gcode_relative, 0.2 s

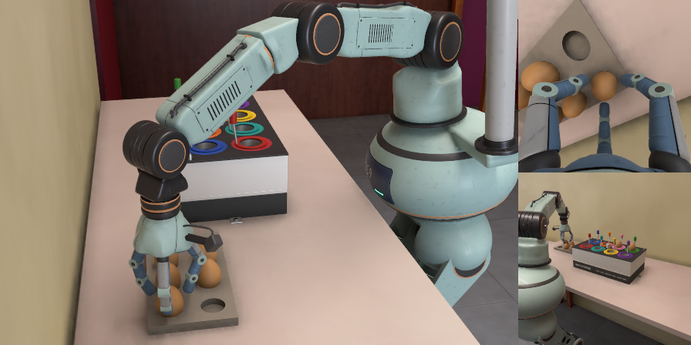R 563 372 51, 0 -1 -100, 92 38 -1, 54, tips 0 -35 147, 30 18 147, -30 17 147. Base. Camera 589 1263 655, -18 -90 -41, -98 20 -1

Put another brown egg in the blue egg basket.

G91 G1 X-0.3 Y0.0 Z-8.5 A0.0 B0.0 C0.0 S54.3
